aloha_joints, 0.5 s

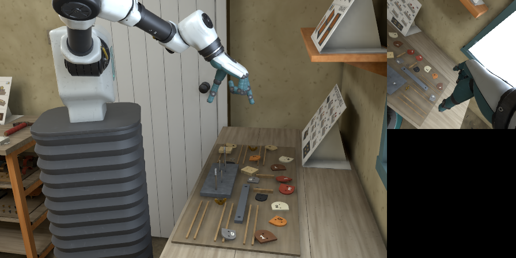R joints -4 123 137 77 -44 73, 413 -307 1211, -7 7 -100, 99 -13 -8, 72, tips 15 -12 123, 15 105 124, 6 44 75, -10 41 66, -21 39 60. Torso joints 439. Base. Camera 187 -1331 1486, 11 94 -32, 99 -13 -4
[-0.075, 2.153, 2.390, 1.341, -0.775, 1.268, 0.75, 0.015, -0.012, 0.123, 0.015, 0.105, 0.124, 0.006, 0.044, 0.075, -0.010, 0.041, 0.066, -0.021, 0.039, 0.060, 0.439, 0.000, 0.000, 0.000]

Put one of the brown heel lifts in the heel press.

[-0.102, 1.858, 2.407, 1.201, -1.033, 1.335, 0.75, 0.015, -0.012, 0.123, 0.015, 0.106, 0.124, 0.006, 0.043, 0.075, -0.010, 0.041, 0.066, -0.021, 0.038, 0.060, 0.439, 0.000, 0.000, 0.000]
